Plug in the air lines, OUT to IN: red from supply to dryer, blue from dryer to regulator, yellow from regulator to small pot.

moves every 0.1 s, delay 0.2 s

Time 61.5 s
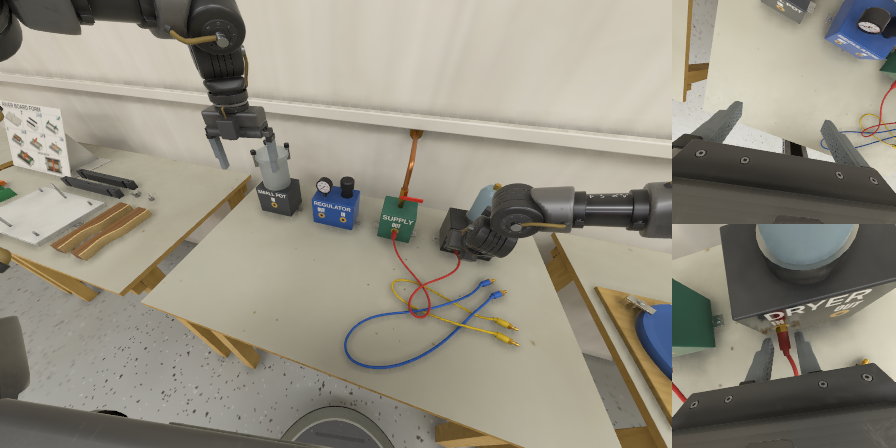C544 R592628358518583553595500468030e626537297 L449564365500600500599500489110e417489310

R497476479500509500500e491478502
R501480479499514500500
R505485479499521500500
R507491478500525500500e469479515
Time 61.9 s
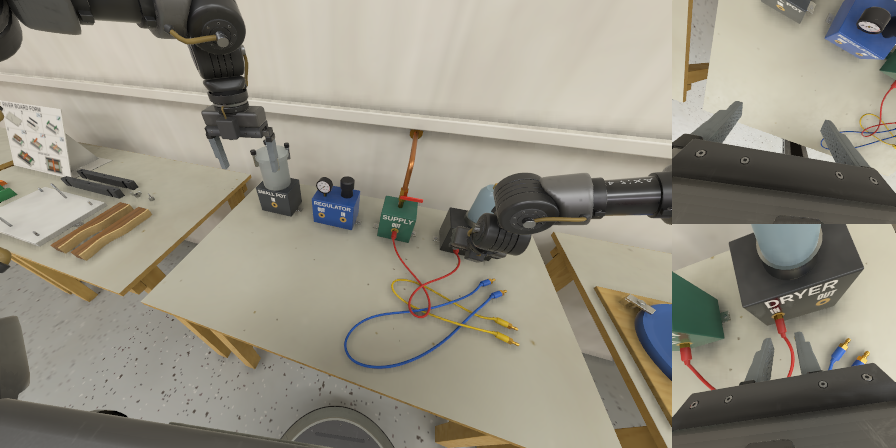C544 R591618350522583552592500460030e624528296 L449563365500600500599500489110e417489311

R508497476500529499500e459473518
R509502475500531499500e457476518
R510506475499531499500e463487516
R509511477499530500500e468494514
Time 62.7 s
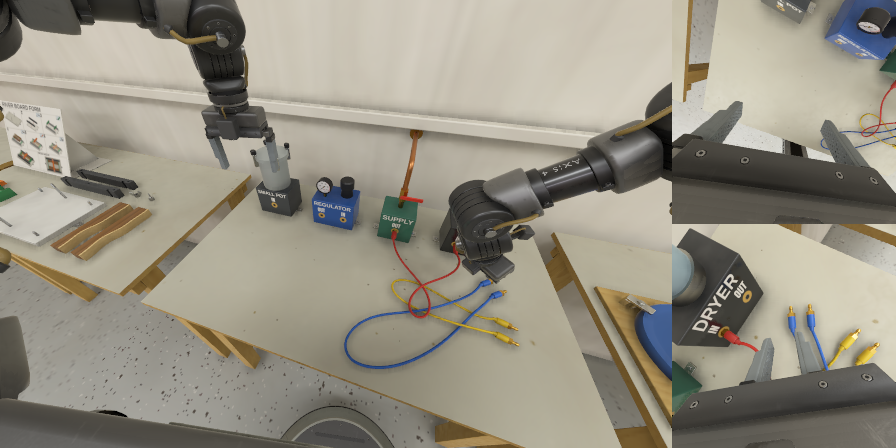C544 R597619332551583524541500409030e600516307 L449564365500600500599500489110e417489310

hold
R500500499
hold
hold
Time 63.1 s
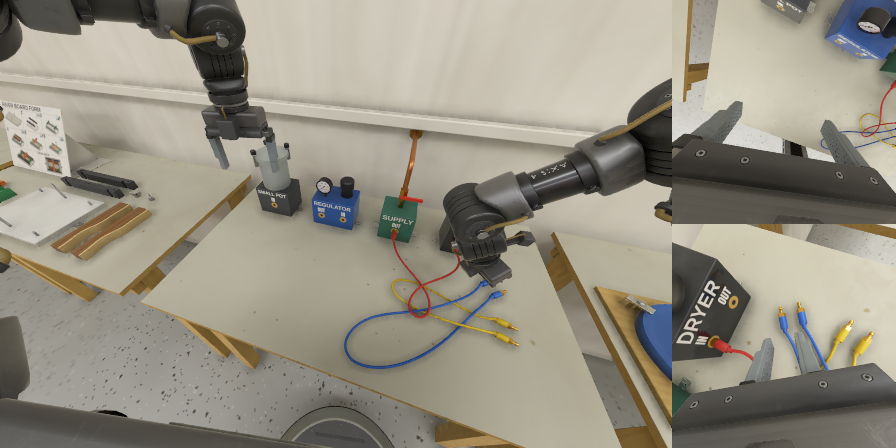C544 R597621330553583518532500405030e598518308 L449564365500600500599500489110e417489310

hold
R506507503
R513515506499500501500
R518523507499499501500
R519528508
R517528506
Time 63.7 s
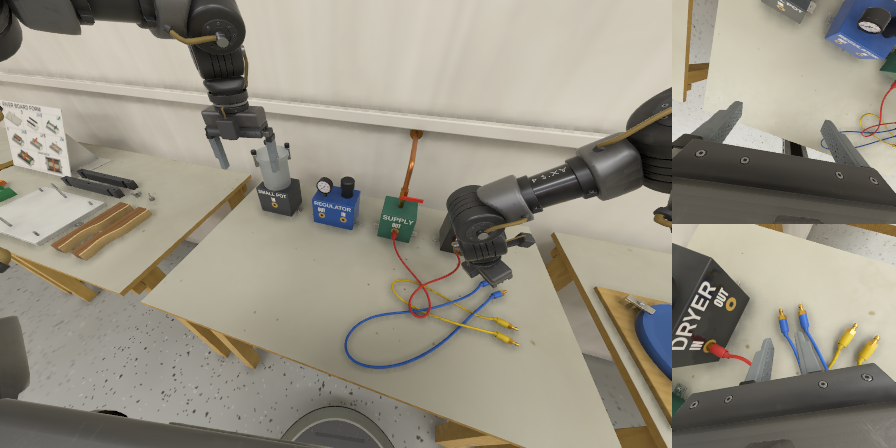C544 R601625332553583518532500405030e601520308 L449564365500600500599500489110e417489311

R513525505
R508519503500499500500
R505514502
R503508501e508510498
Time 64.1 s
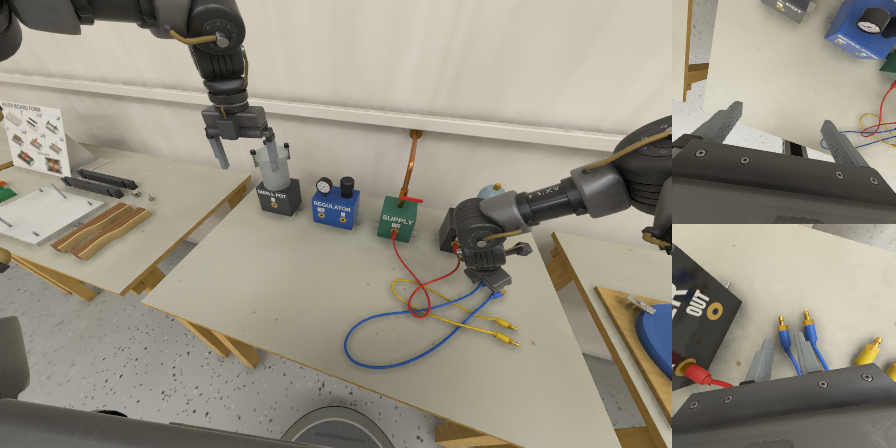C544 R607636335552583518533499406030e606531309 L449564365500600500599500489110e417489310

R502504500e510511497
Re506506498
R500500500
hold
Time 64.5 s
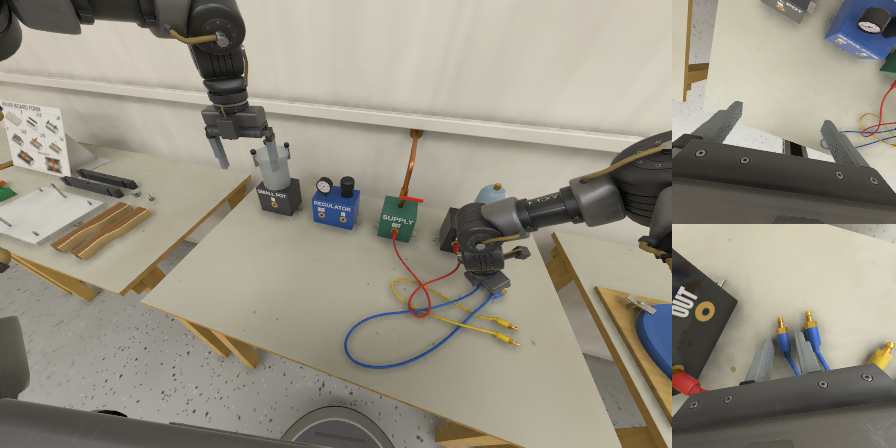C544 R608638335552584518534500406030e608535308 L449563365500600500599500489110e417489310

R499500500500500500470
hold
hold
hold
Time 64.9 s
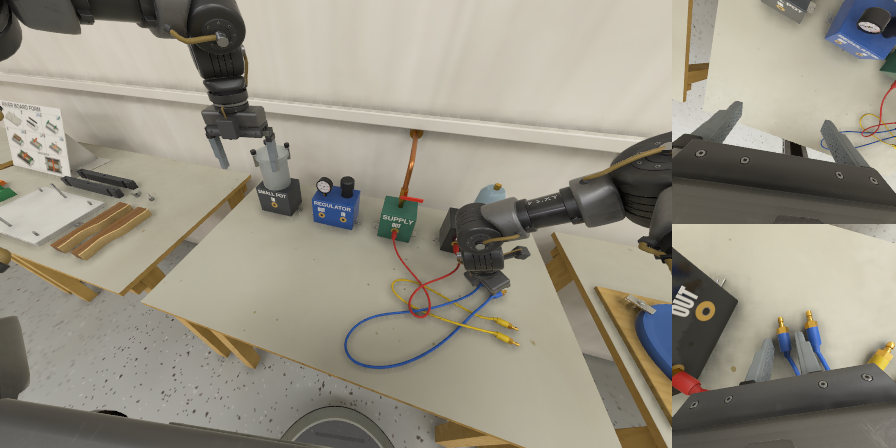C544 R608638335552583518534500406025e608535308 L449563365500600500599500489110e417489310

hold
hold
R500491500
R500482500
R500473500500497500500
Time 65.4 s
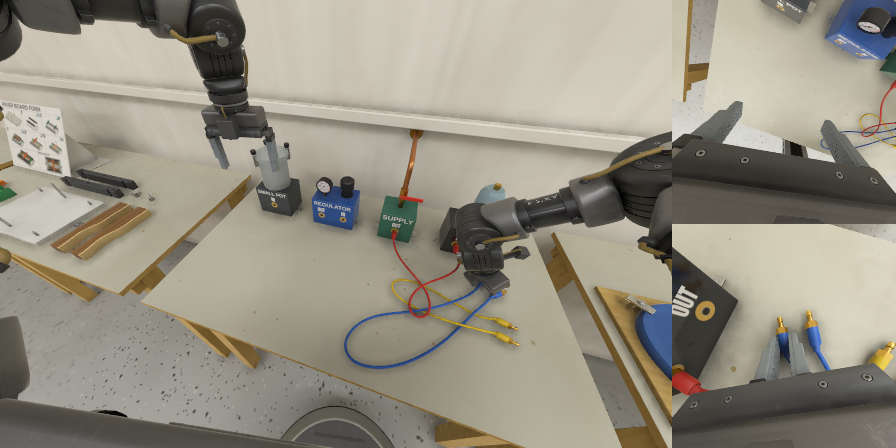C544 R608638335552583518534500406014e608535308 L449563365500600500599500489110e417489310

R500468501500494500500
R501465504500487500500
R501467508500480500500
R501475511500475500500e522479478
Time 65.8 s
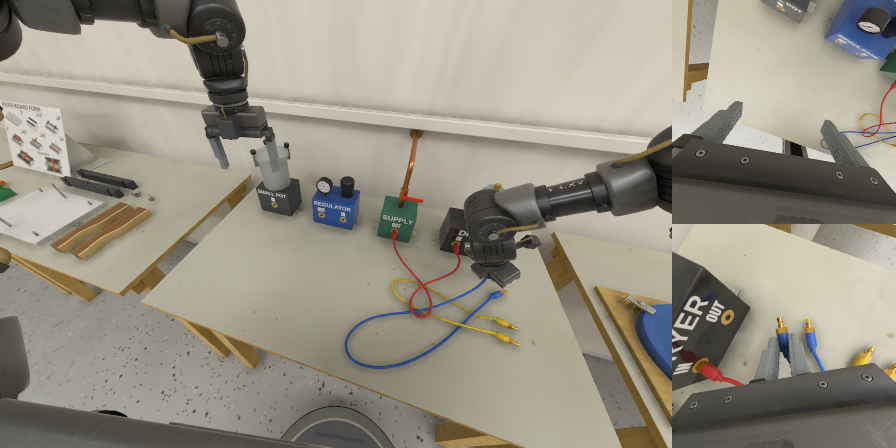C544 R608627335551584521539500408014e610527305 L449563365500600500599500489110e417489310

R501484514500473500500e528488476
R501497515500473500500e535508476
R502507514501474500500e542527474
R502516512501475500500e543540473
